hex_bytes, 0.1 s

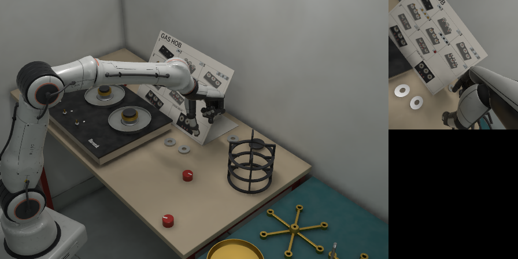R 35 1057 1403, 12 99 -11, 57 3 82, 42, tips 22 23 177, 21 110 178, 9 62 106, -14 57 94, -30 55 85. Base. Camera 1187, 0 61 79, 100 0 0

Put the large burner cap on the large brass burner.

71D8ED87480A7E482FB1C800800800800800800800800800800800800800800800800800800
